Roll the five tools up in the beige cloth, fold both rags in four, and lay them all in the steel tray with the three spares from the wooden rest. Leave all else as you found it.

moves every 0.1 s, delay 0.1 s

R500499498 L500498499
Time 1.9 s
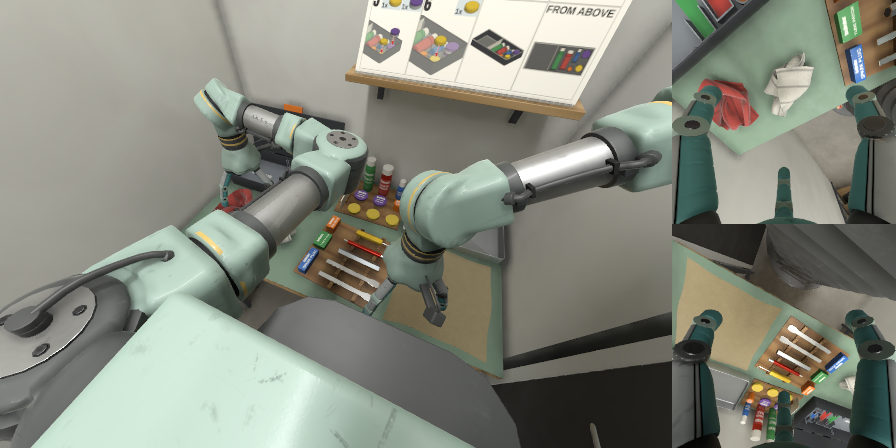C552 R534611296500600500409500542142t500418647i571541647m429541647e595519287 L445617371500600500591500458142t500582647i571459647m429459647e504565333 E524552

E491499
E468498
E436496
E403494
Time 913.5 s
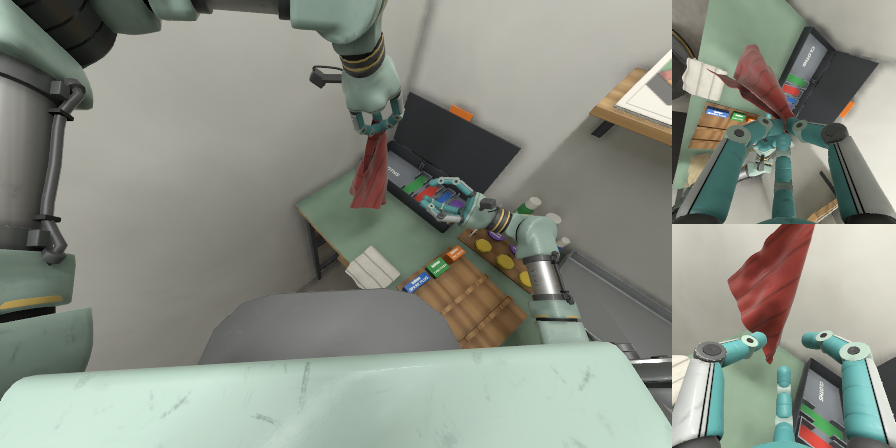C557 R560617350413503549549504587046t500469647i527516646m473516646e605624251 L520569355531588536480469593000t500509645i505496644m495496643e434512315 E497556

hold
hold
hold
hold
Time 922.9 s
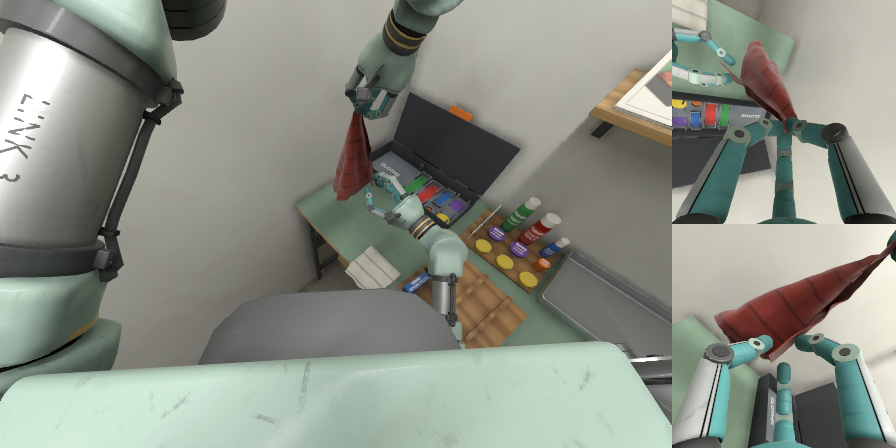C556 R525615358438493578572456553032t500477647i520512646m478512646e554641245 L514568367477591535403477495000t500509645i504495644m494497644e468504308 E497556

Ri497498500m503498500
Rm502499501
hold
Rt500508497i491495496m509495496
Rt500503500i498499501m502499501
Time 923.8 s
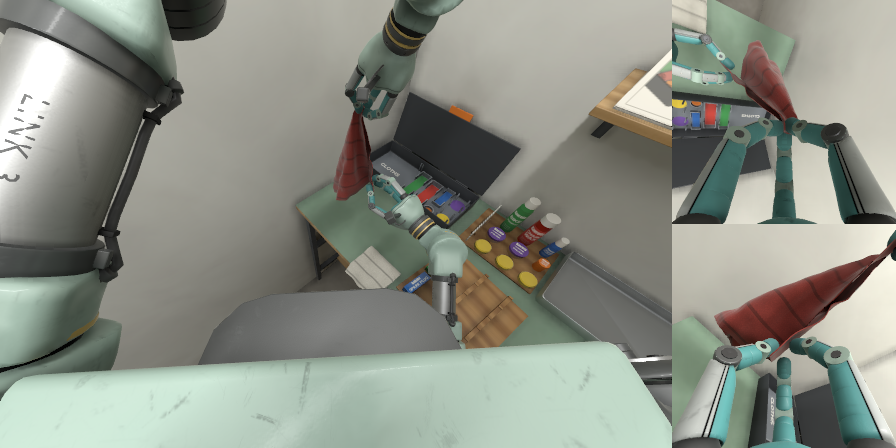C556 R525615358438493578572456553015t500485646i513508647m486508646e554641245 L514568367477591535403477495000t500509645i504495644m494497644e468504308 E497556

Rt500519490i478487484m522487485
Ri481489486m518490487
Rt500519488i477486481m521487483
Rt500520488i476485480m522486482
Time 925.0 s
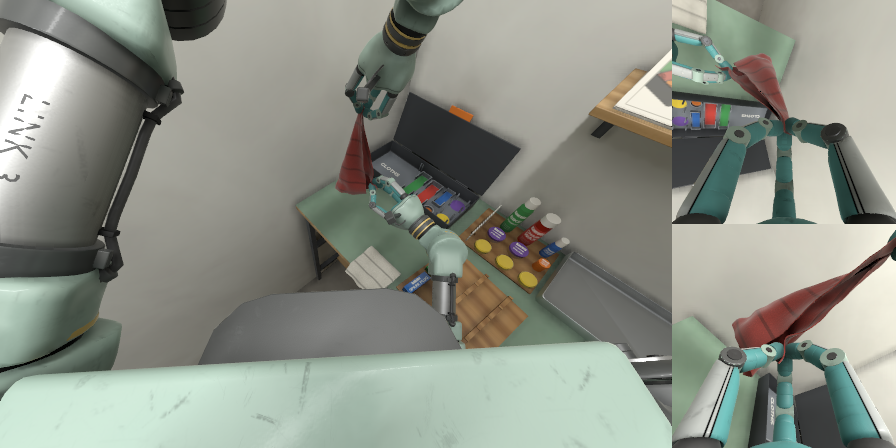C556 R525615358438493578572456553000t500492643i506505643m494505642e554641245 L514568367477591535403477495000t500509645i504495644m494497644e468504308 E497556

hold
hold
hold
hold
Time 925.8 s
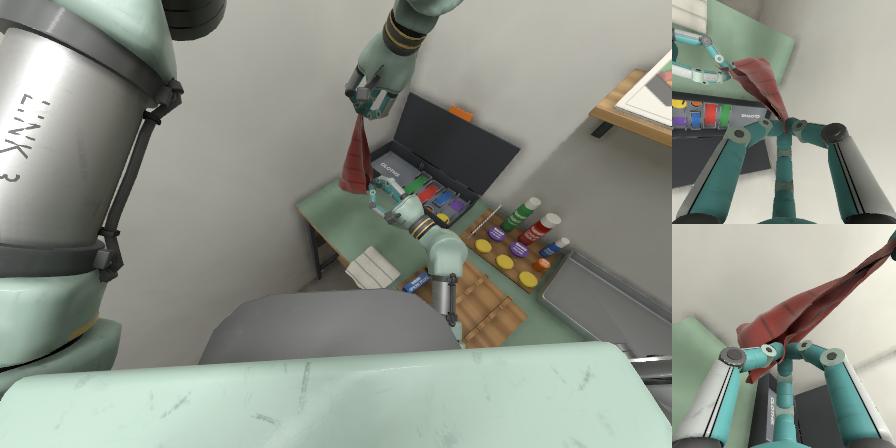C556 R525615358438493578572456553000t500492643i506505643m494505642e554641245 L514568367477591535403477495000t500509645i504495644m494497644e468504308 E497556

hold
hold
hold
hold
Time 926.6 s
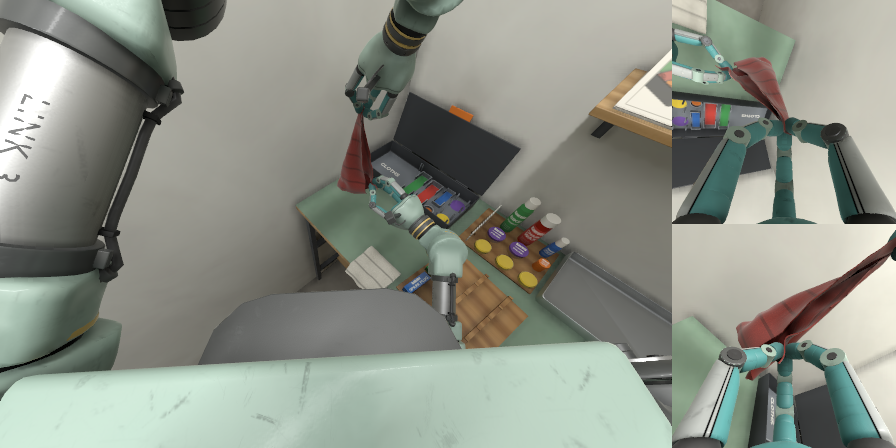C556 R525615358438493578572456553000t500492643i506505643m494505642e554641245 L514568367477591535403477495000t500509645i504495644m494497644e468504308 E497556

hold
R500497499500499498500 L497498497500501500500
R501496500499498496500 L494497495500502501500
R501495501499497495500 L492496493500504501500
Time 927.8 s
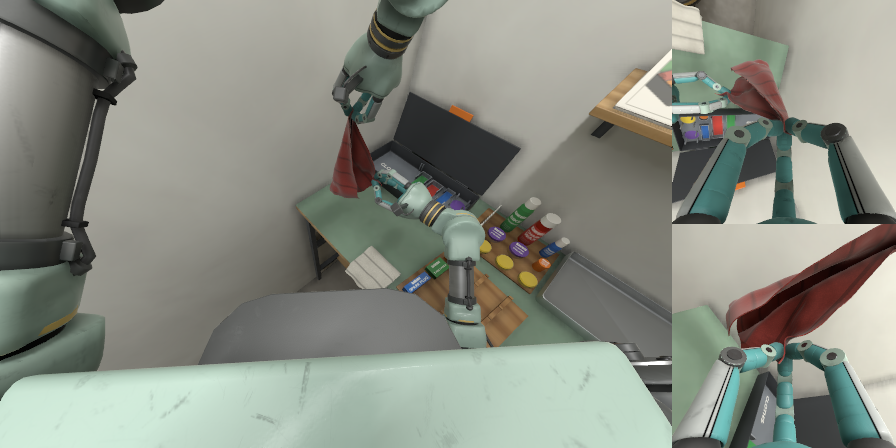C557 R526612360430507571557446562000t500492643i506506643m494505642e566639254 L507567362477590536404472507000t500509645i504495644m494497644e460500308 E497556

R503493502498494490500 L487500488499507503500
R503493502498494489500m523485481 L487502487499507503500
R502493502498493489500 L486502487499507503500
R502493503498493488500 L487503486499507503500
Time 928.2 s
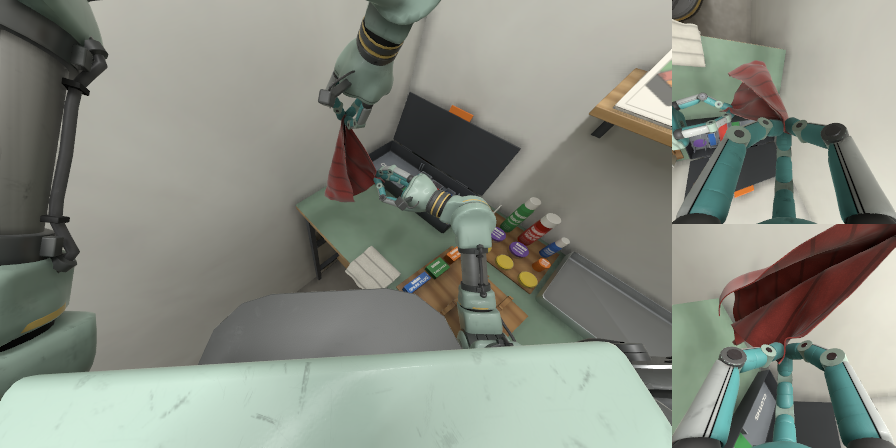C557 R528611361427517566546441567000t500492643i506506643m494505642e575636260 L504567358477590537406470515000t500509645i504495644m494497644e455498307 E497556

R503493503498493488500 L487504486499507503500
R503493503498493488500 L488506486499508503500
R503493503498493488500e521482526 L488507486499508503500
R503493503498493488500 L488507486499508503500
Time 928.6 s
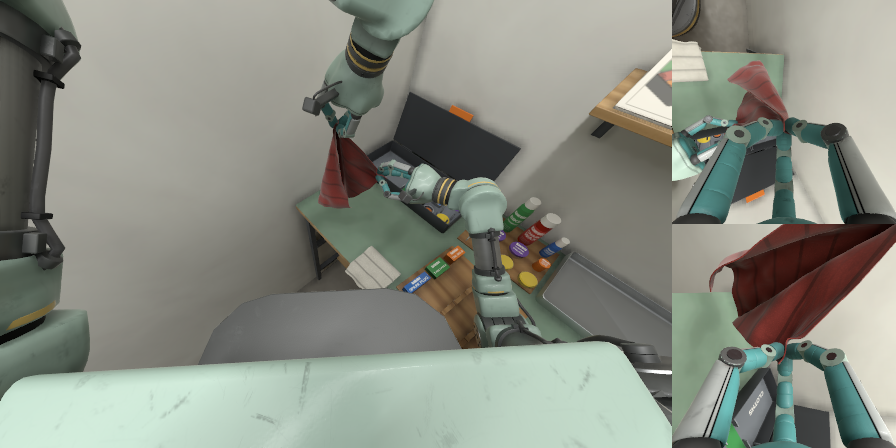C557 R529609362425530559531437572000t500492643i506506643m494505642e586629270 L499569354477589538409466524000t500509645i504495644m495497644e449497307 E497556

R502493503498493488500 L488509486499508503500
R503493503498493487500 L488510487499508503500
R503493503498493487500 L490511486499508503500
R503493503498493487500 L491512487499508503500
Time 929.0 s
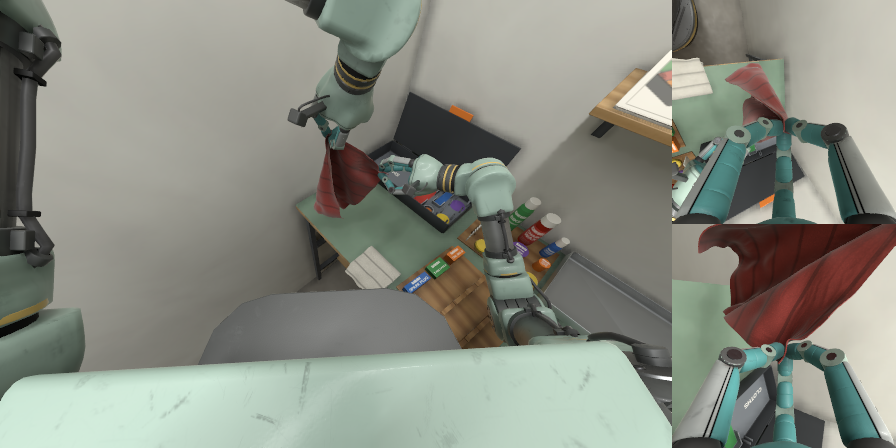C557 R530608363425540553518436575000t500492643i506506643m494505642e591624276 L496572350477589539412464532000t500509645i505495644m495497644e446497307 E497556

R502493503498492487500 L491513487499508503500
R502494503497492487500 L492514487499508503500
R502494503497492488500 L492515487498508503500
R502494504498493488500 L493515488499508503500
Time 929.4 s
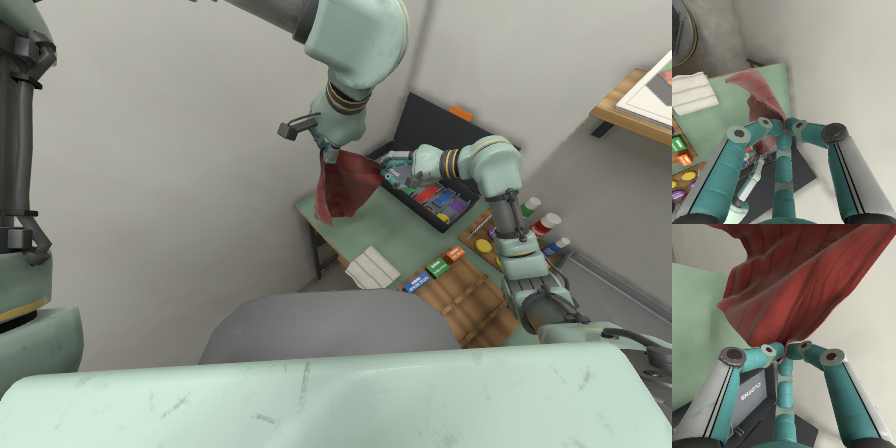C557 R531607364428552545502436577000t500492643i506506643m495505642e597616284 L494577346478589540417461540000t500509645i505495644m495497644e443498308 E497556

R502494503498493488500e504478523 L494516488499508503500
R502494503498493488500 L495517489499508503500
R502495503498493488500 L496518489499508503500
R502495503498493488500 L496518490499508503500
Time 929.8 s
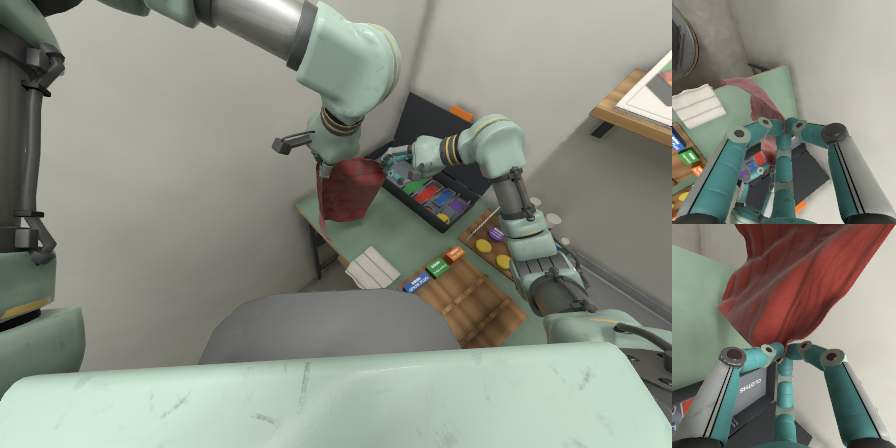C557 R532606366432563538487439578000t500492643i506506643m495505642e599609291 L492583343479589541422459548000t500509645i505495644m495497644e442501309 E497556

R501496503498493488500 L497518490499508503500
R501496503498494488500 L498518491499508502500
R501496502498494489500 L499518491499507502500
R501496502498494490500 L499517492499507502500
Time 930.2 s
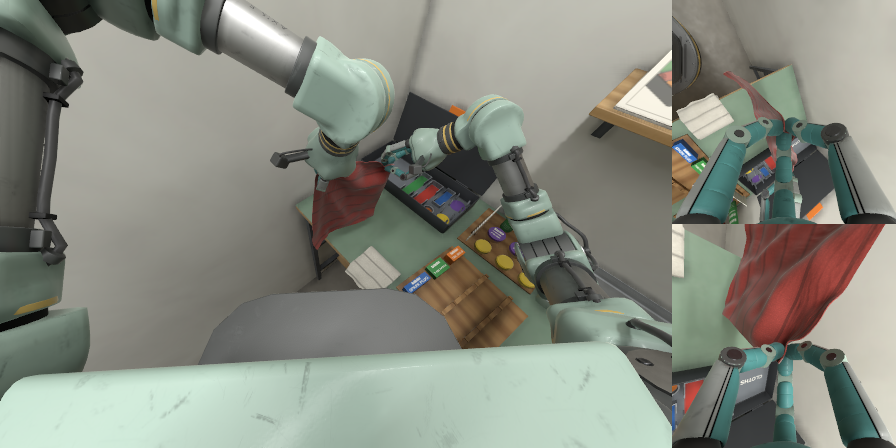C557 R533605367439573531472444578000t500492643i506506643m495505642e600599299 L492590340480588542429457556000t500509645i505495644m495497644e441505312 E497556

R501496502498494490500 L500517493499507503500
R501496502498494490500 L501517494499507503500
R501497502498494490500 L501517494499506502500
R501497502499495491500 L501516494499506502500
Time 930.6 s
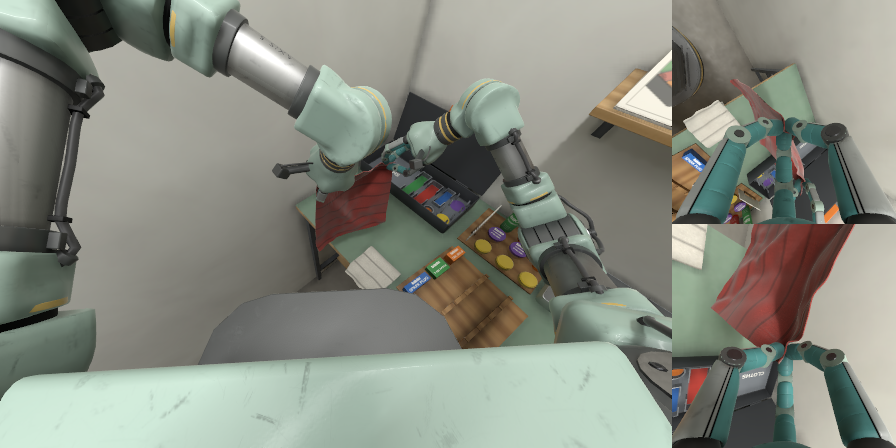C557 R534605368445580526462449577000t500492643i506506643m495505642e600595302 L492595338480588542434456561000t500509645i505495644m495497644e443508314 E497556

R500497502499495492500 L501515495499505502500
R500497501499495492500 L502514496500505502500
R500497501499496492500 L502513496500505502500
R500498501499496493500 L502512496500505501500
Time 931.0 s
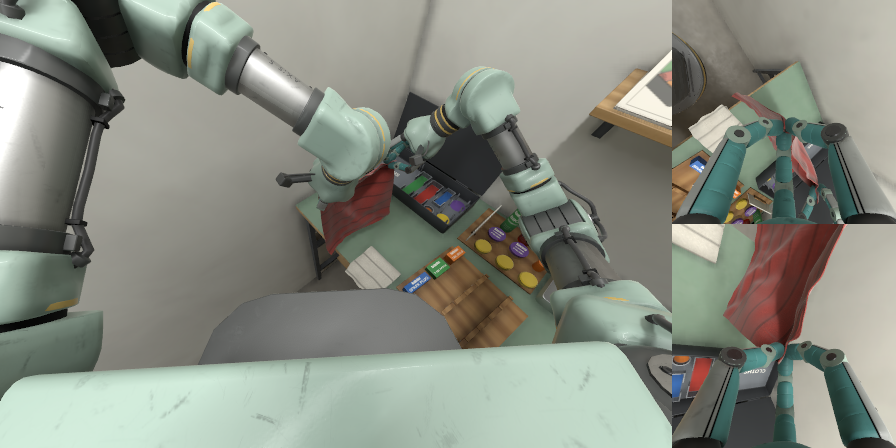C557 R534604368452585522453454575000t500492643i506506643m495505642e599590306 L493601337481588543439455565000t500509645i505495644m495497644e444512315 E497556

R500498500499497494500 L502511496499504501500
R500498500499498496500 L501507497
hold
hold
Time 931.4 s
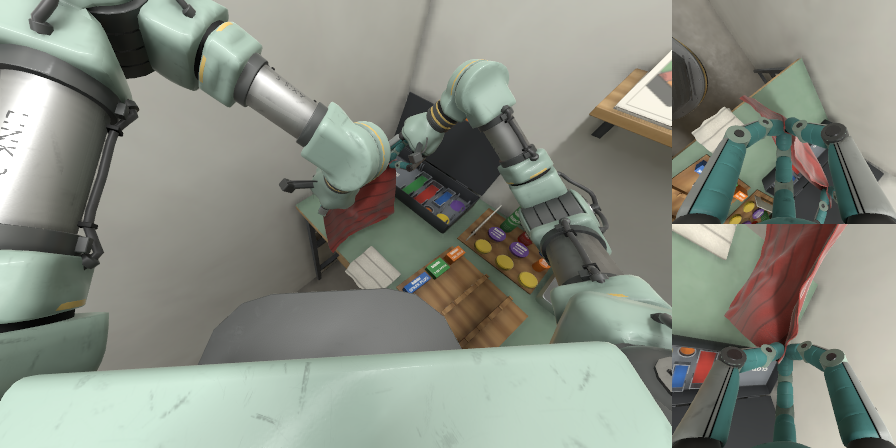C557 R535605369456588519448458574000t500492643i506506643m495505642e598586309 L494604337481588543442455568000t500509645i505495644m495497644e445515317 E497556

hold
hold
hold
hold
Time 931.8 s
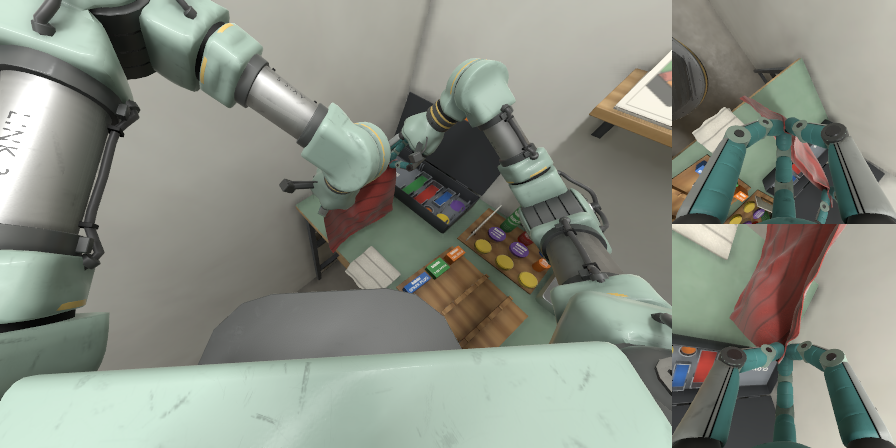C557 R535604369457588519448458574000t500492643i506506643m495505642e598586309 L494605336481588543442455568000t500509645i505495644m495497644e446515317 E497556

hold
hold
hold
hold
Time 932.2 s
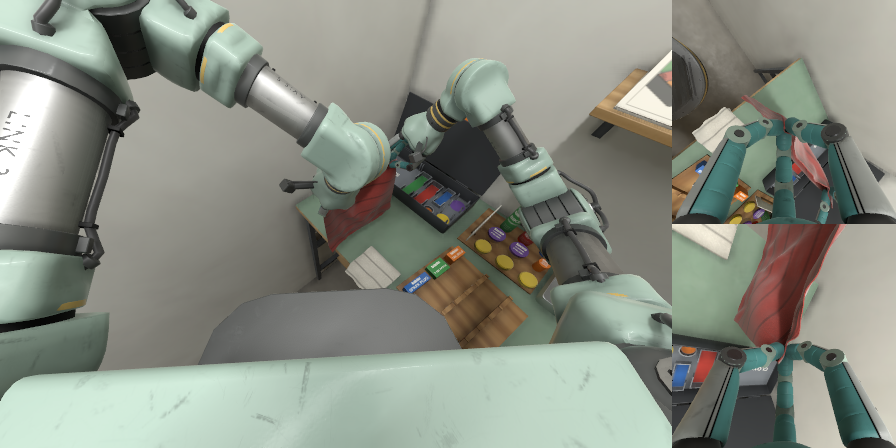C557 R535604369457588519448458574000t500492643i506506643m495505642e598586309 L494605336481588543442455568000t500509645i505495644m495497644e446515317 E497556

hold
hold
hold
R498499499500498499500 L497499499
R497500499500497498500 L495499498499501499500
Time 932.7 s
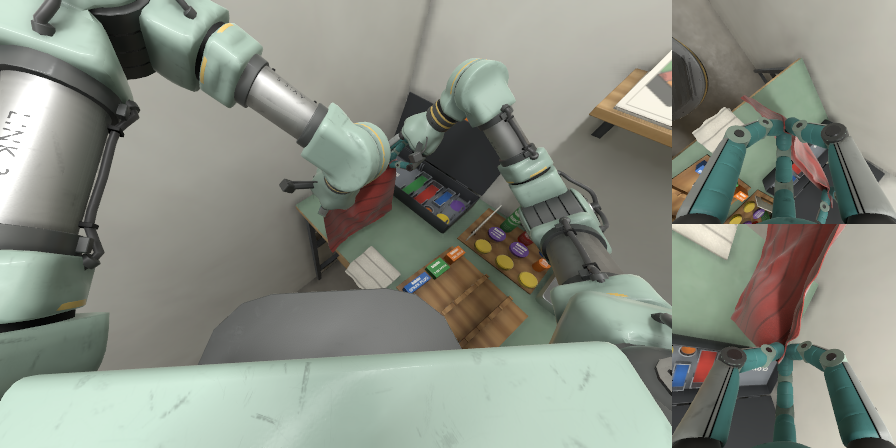C557 R535604369457588519448458574000t500492643i506506643m495505642e598586309 L494605336481588543442455568000t500509645i505495644m495497644e446515317 E497556

R497501500499496497500 L494499498498501498500
R497502500499496497500 L494499498498501497500
R497502500499496497500 L494498498498500497500
R497502500500497497500 L494498498498500497500
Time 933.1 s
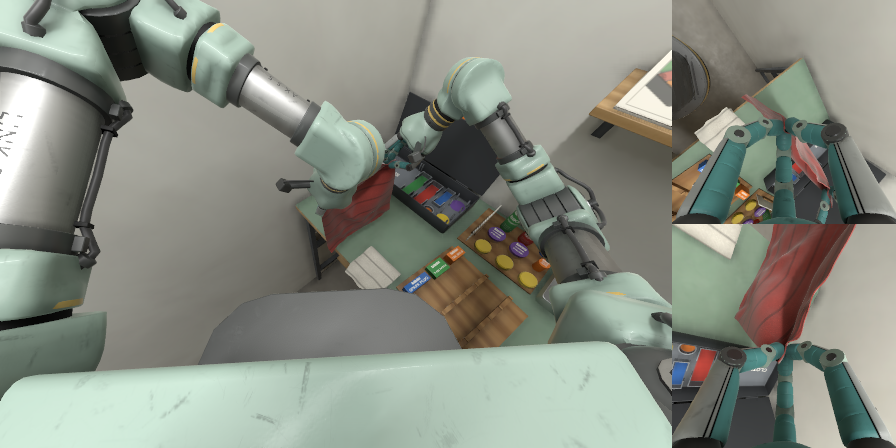C557 R534605369458589517444460573000t500492643i506506643m495505642e597585310 L493605336483589541442457569000t500509645i505495644m495497644e442516317 E497556

R497502500500497497500 L494498498498500497500
R497502500500497497500 L494499497498500497500
hold
hold
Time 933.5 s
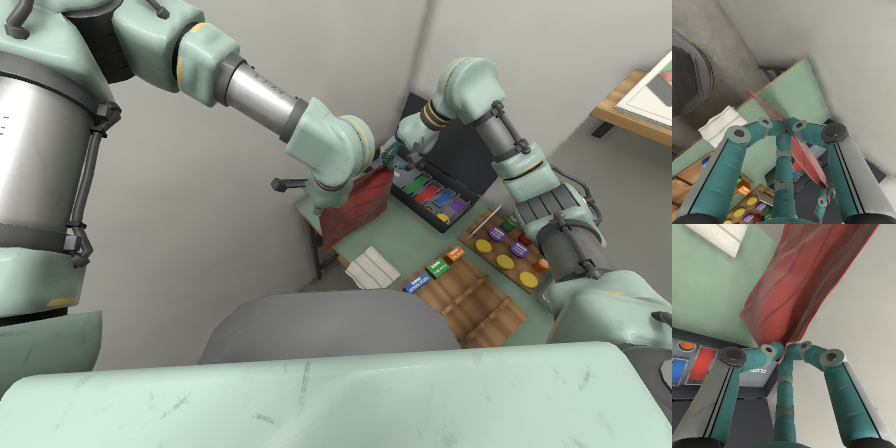C557 R534607370461591514440463570000t500492643i506506643m495505642e595585311 L491605336486591539440461570000t500509645i505495644m495497644e437517317 E497556

R499499499500499499500
hold
hold
hold
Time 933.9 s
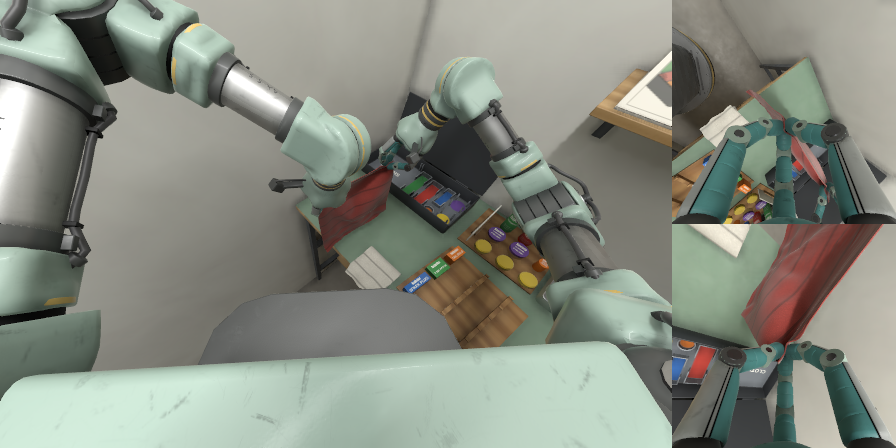C557 R534607370461591514438463570000t500492643i506506643m495505642e595584312 L491605336487591539440462570000t500509645i505495644m495497644e437517317 E497556

hold
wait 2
R498503502e492507501 L498502502
R497509504 L497506505
R496514507500500501500 L495509507
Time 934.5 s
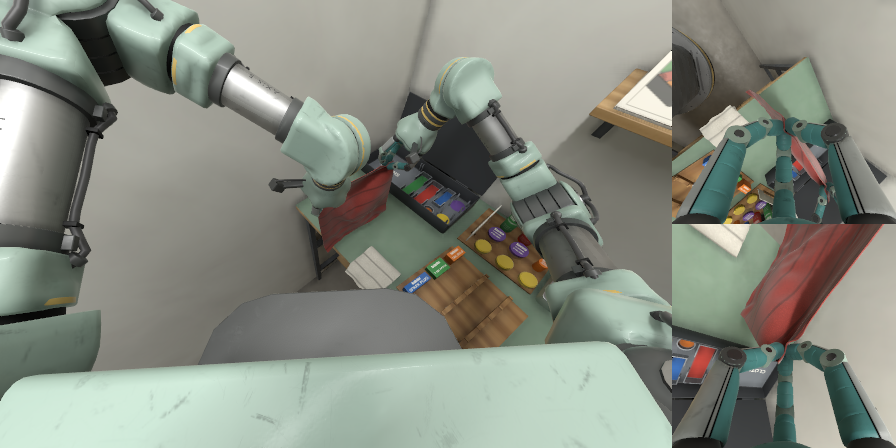C557 R533608370461591514438463570000t500492643i506506643m495505642e594586312 L491605337487591539440461570000t500509645i505495644m495497644e437518317 E497556

R495515508 L494510508501500501500
R495514509 L494511508
R495515508501500500500 L494511508
R494514508 L494511508
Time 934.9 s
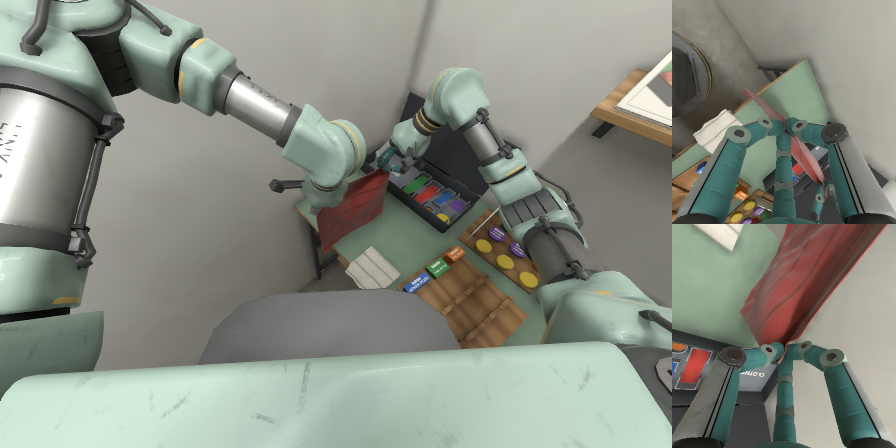C557 R532613373460591514439463570000t500492643i506506643m495505642e591588312 L489609339486591539441461570000t500509645i505495644m495497644e436520318 E497556

R493515508501500501500 L493512508501500500500
R493515509 L492512509
R492515509501501501500 L491513509
R491515509 L491513509501500501500
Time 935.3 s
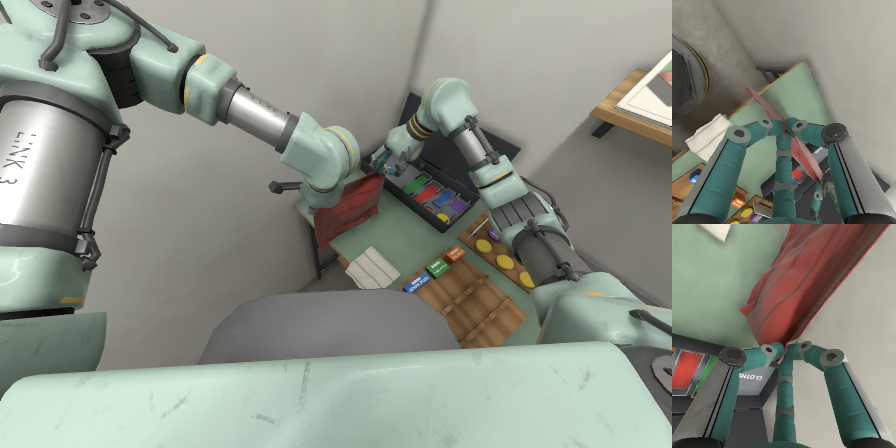C557 R530618376459590514439462569000t500492643i506506643m495505642e588592312 L487613343486591540441460570000t500509645i505495644m495497644e435524319 E497556

R491515509 L491513509
R491515509501500500500 L491513509
R491515510 L490513509501500500500
R490515510501500501500e479508503 L490514509
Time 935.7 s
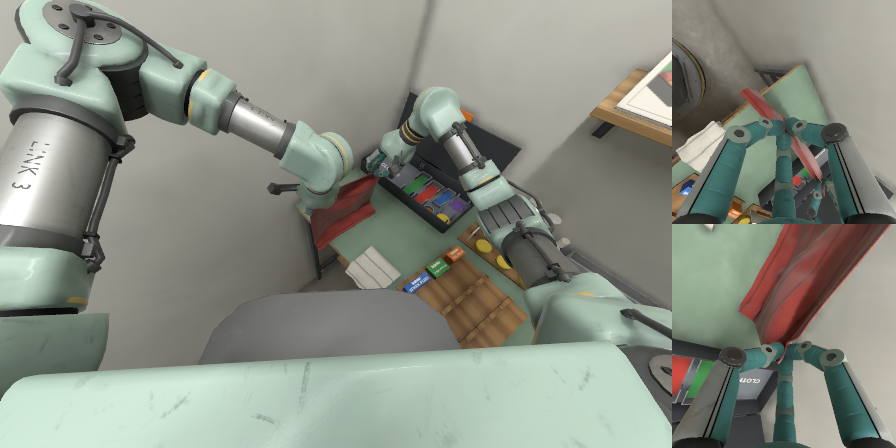C557 R528624380459590515440461569000t500492643i506506643m495505642e583594312 L485618346485590541441459570000t500509645i505495644m495497644e433529320 E497556

R490515510 L489515510501500500500
R490515510501500501500 L489515511
R490515511 L489515511501500501500
R490515511 L489515511
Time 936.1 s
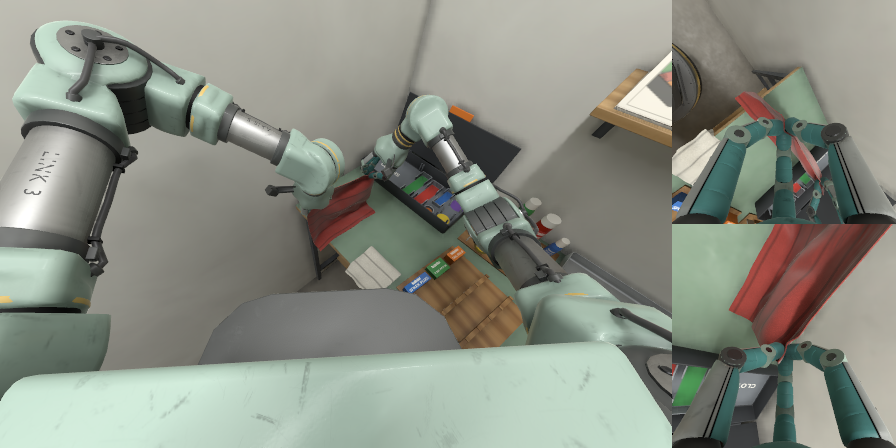C557 R524630384458589515440460569000t500492643i506506643m495505642e576597313 L481624350485590541441458569000t500509645i505495644m495497644e430535321 E497556

R490515512501500500500 L489515511502500501500
R489515512 L489516511
R489515512501500501500 L489516512
R488515512 L488517512
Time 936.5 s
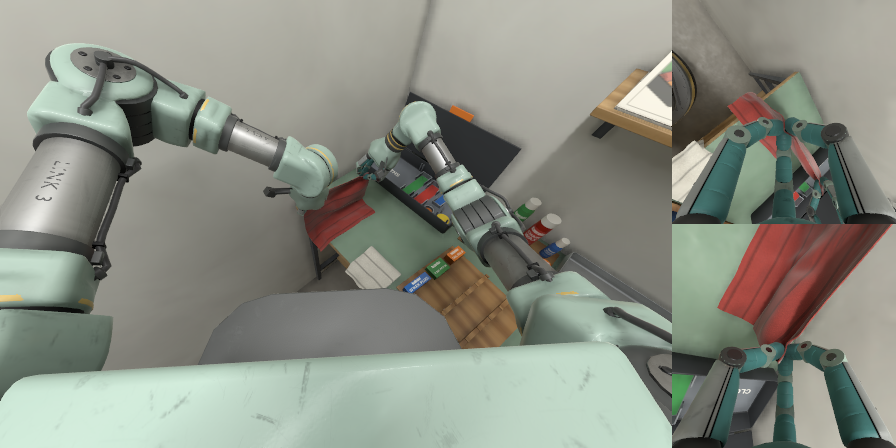C557 R520636388457589516440459569000t500492643i506506643m495505642e571597314 L478629354484589542441457569000t500509645i505495644m495497644e427540321 E497556

R489515513 L488517513501500500500
R488515513501501501500 L487518513
R488515513 L487518514
R488515513 L487518514501500501500
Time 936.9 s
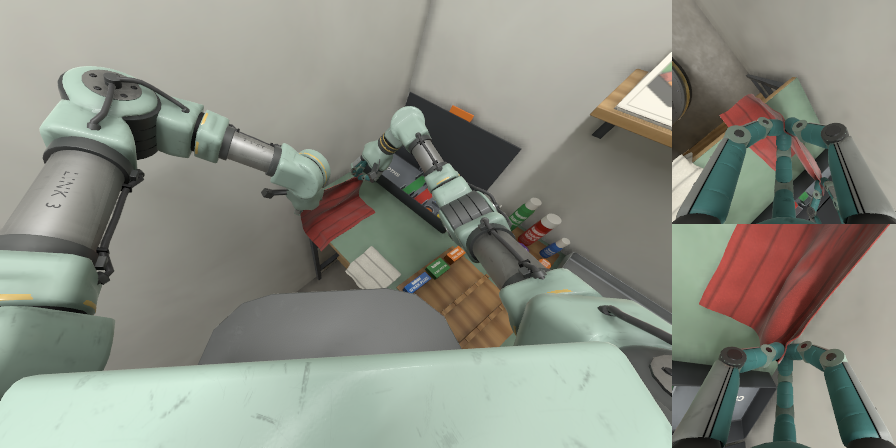C557 R517641393456589516441458569000t500492643i506506643m495505642e566596316 L474635359484589543442456568000t500509645i505495644m495497644e426545321 E497556

R488514513502500500500 L488517513
R492509509 L491512509
hold
R499500500
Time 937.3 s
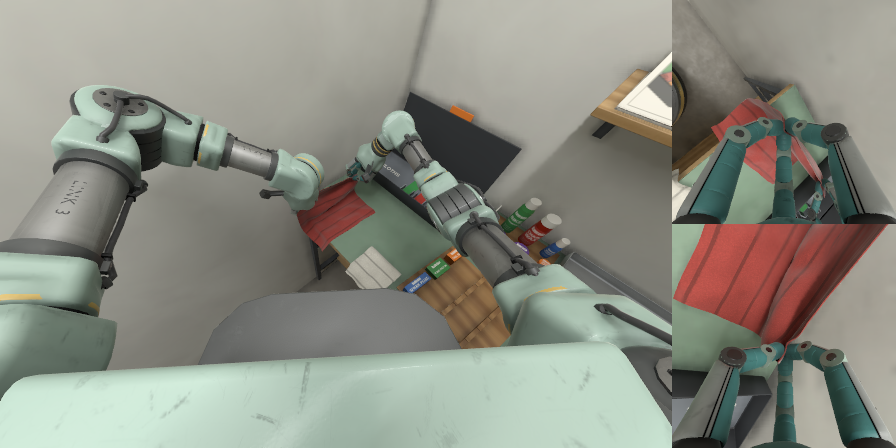C557 R514645397456588517441457568000t500492643i506506643m495505642e559594318 L471640363483589543442456568000t500509645i505495644m495497644e424550321 E497556

hold
hold
hold
hold
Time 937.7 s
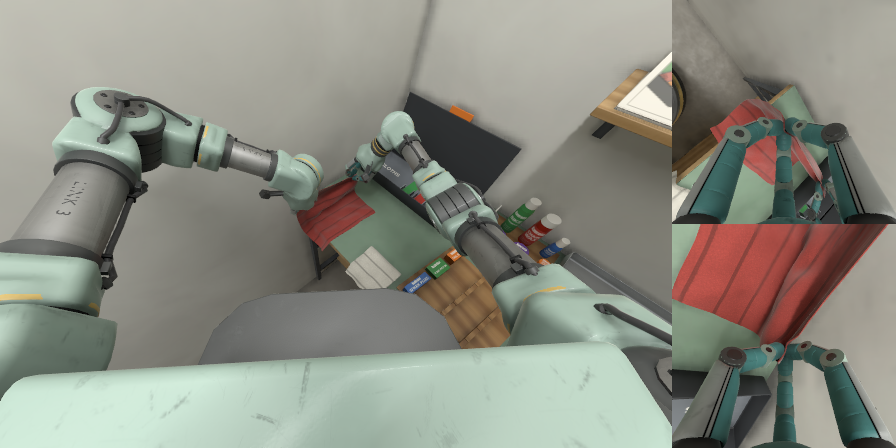C557 R514646397456588518441457568000t500492643i506506643m495505642e559593318 L471641363483588544442455568000t500509645i505495644m495497644e423551321 E497556

hold
hold
hold
hold
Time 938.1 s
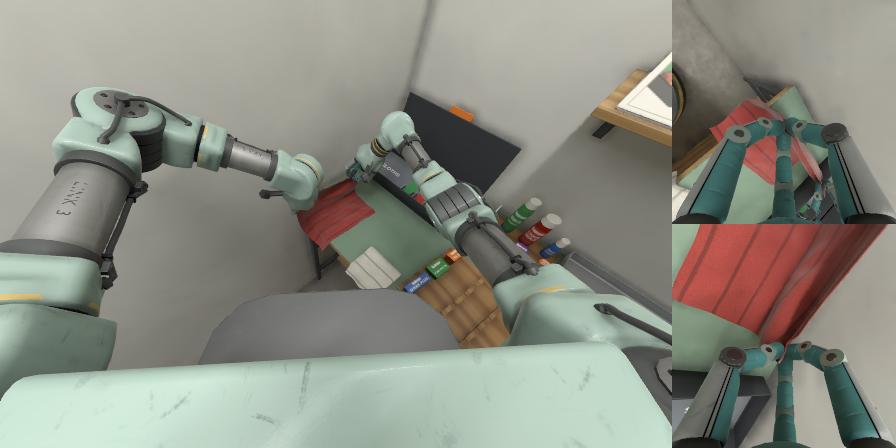C557 R514646397456588518441457568000t500492643i506506643m495505642e559593318 L471641363483588543442456568000t500509645i505495644m495497644e424551321 E497556

hold
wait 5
R503499494500500501500 L503501494502500500500
R507501489501500502500 L506504489503500501500
R510503485502500503500 L509506485503500502500
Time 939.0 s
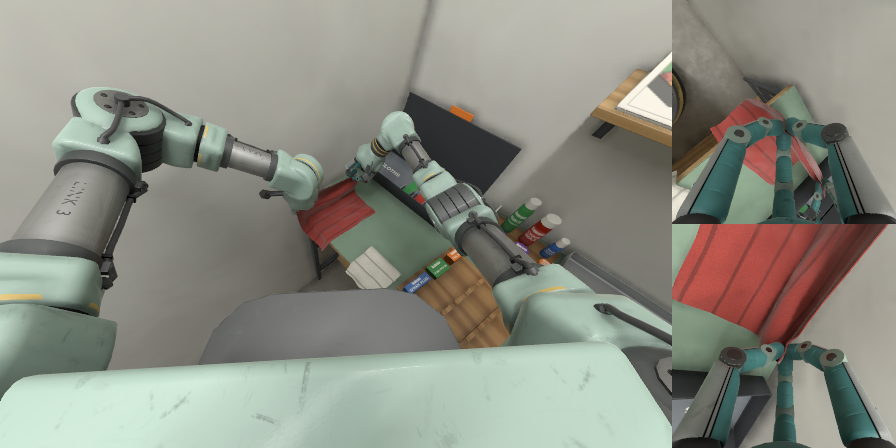C557 R514646397456588518441457568000t500492643i506506643m495505642e559594318 L471641363483588544442455568000t500509645i505495644m495497644e424551321 E497556

R511504484502500503500 L510506485503500502500
R511504484502500503500 L511507485503500502500
R510505485502500503500 L510508485503500502500
R509506485502500503500 L509508485503500502500
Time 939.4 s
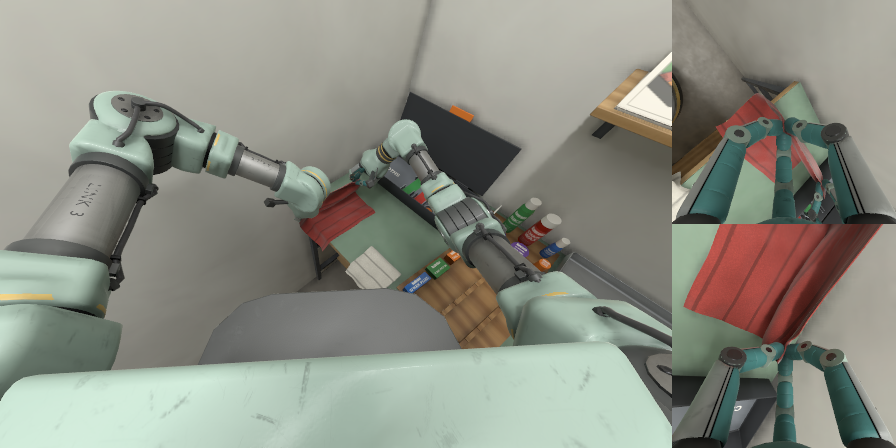C557 R517647392453586520443453567000t500492643i506506643m495505642e567601312 L475643358481586547443451566000t500509645i505495644m495497644e429553322 E497556

R508506486502500503500 L508509485503500502500
R508506486502500503500 L509509486503500502500
R508507487502500503500 L508509486503500502500
R508507488502501503500 L509510486503500502500
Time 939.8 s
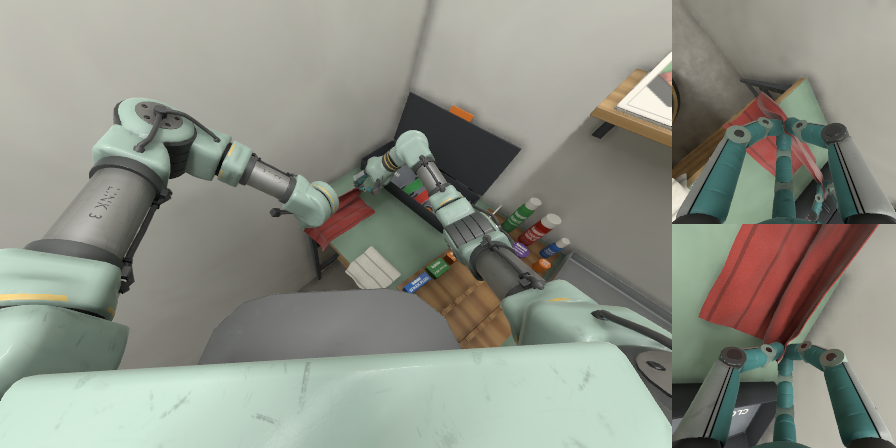C557 R520650389451584521444451566000t500492643i506506643m495505642e570605309 L477646355480584550444448565000t500509645i505495644m495497644e432555322 E497556

R507508489502500504500 L508511486503500502500
R506509489502500503500 L508512487504500502500e512519499
R506510489502500503500 L507512487e510522498
R505510490502500503500 L507512488503499501500e507525497
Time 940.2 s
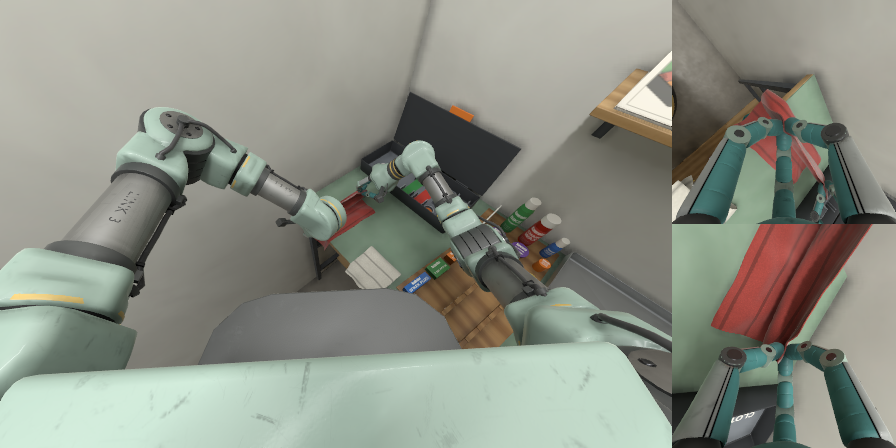C557 R522653386447582523446447566000t500492644i506506643m495505642e574609304 L480650351478582553445445563000t500509645i505495644m495497644e437559323 E497556

R505509491502500503500 L506512489503499502500e506526496
R505509491502500503500 L505512490504500502500e508524496
R504509492502500503500 L505512491504500502500
R504510492502501503500 L504513492504500502500
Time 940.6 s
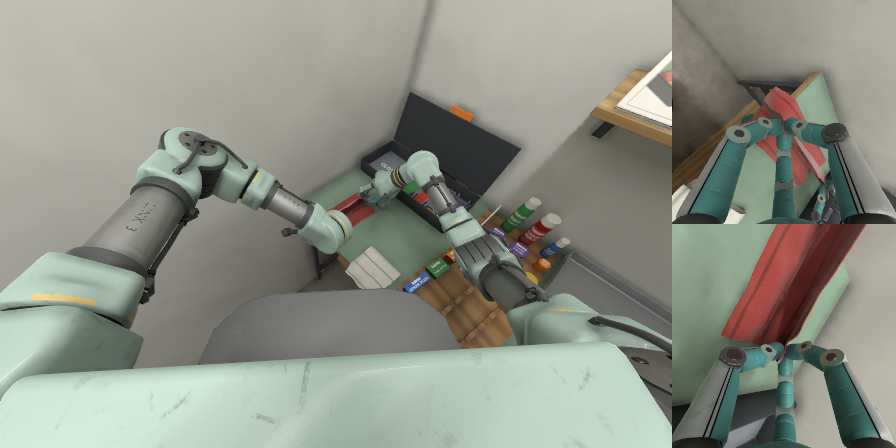C557 R524656383445579525448444564000t500492644i506506643m495505642e576613300 L482655347476580555446442560000t500509645i505495644m495497644e439567322 E497556

R504510493502501503500 L504513492503500502500e507521495
R504511493502501503500 L504513492503500502500e504524494
R503510493503500503500 L503513493503500502500e503525493
R502511494502500503500 L503514494503500501500e504523493
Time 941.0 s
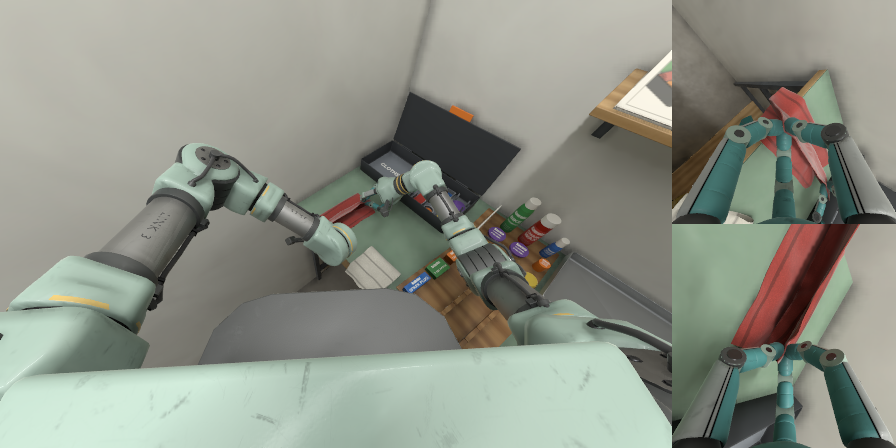C557 R525660381442577527451441564000t500492644i506506643m495505642e578616296 L484659345474577558447438558000t500509645i505495644m495497644e442574320 E497556

R502509495502500503500 L502513494503500501500
R501507496 L501509496
L500505497502500501500
hold
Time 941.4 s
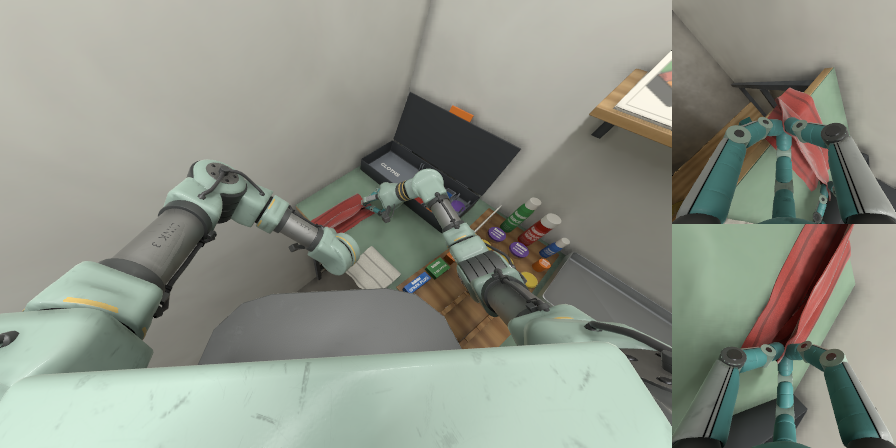C557 R526664379439574529453438562000t500492644i506506643m495505642e578618293 L485664344473575561448436556000t500509645i505495644m495497644e444580318 E497556

hold
hold
hold
R498491500500500499500 L498490501499500499500
R497484502500500498500 L497482503498500499500
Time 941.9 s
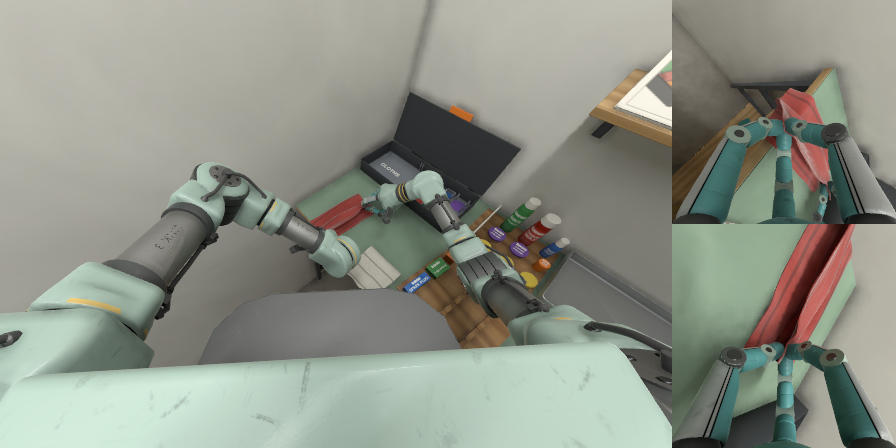C557 R526664379439574529453437562000t500492644i506506643m495505642e578618293 L485664344472574561449435556000t500509645i505495644m495497643e444581318 E497556

R496478504499500497500 L495476505497500498500
R496478504499500497500 L494475505496500498500
R496479505498500497500 L494475506496500498500
R495479505498500497500 L494476507
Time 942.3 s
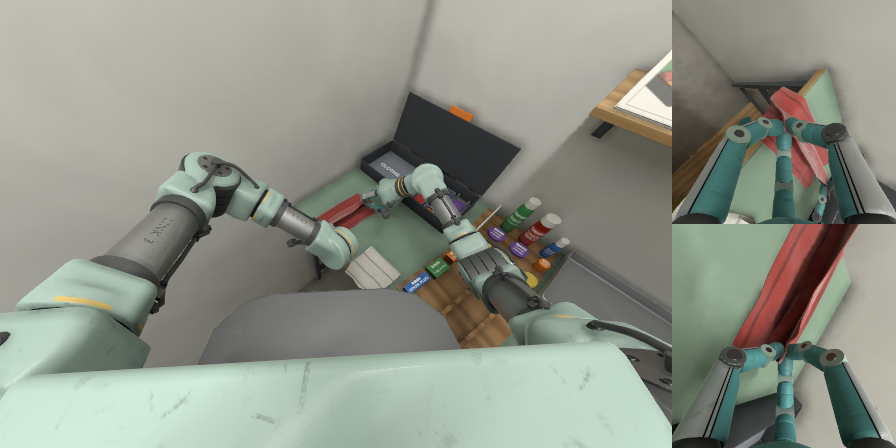C557 R525658381441576528451439563000t500492644i506506643m495505642e578615296 L483657346474577558447438558000t500509645i505495644m495497643e440573320 E497556

R495480506498500497500 L494477507497500499500
R495481506499500497500 L493478507497500499500
R494482506499500497500 L493479508496500498500
R493484506499500497500 L493481507496500498500
